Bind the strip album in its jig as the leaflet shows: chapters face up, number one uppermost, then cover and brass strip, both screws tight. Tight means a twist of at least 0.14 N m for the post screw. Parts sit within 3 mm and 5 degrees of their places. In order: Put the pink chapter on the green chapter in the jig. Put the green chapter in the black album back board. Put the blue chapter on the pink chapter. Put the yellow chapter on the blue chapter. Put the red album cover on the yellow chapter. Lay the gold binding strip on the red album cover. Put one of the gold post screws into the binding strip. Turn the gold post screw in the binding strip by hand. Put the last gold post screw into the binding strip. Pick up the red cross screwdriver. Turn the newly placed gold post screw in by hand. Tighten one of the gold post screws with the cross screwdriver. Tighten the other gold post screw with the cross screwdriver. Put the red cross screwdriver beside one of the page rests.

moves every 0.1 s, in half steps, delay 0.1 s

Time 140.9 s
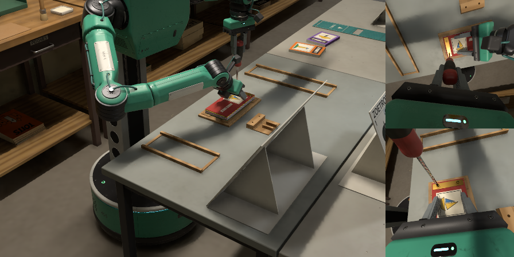C533 R542722648541570558582500442055e436687575 L541683660500600499414500449028e595637736

hold
hold
L496502502500490503500
R497498500 L496500502500476503500
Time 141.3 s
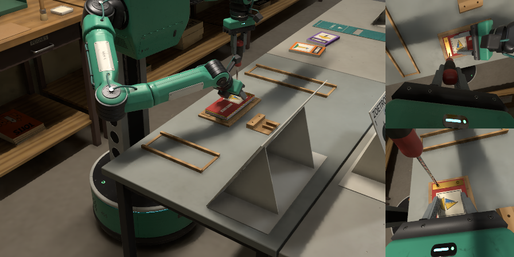C533 R542722648541570558582500442055e436687575 L541683660500600499414500449028e595637736

R495490496 L496490502500482503500e499490502
R492480491 L496480502
R489474488 L498464499499498502500
R489468488 L502460494495498503500
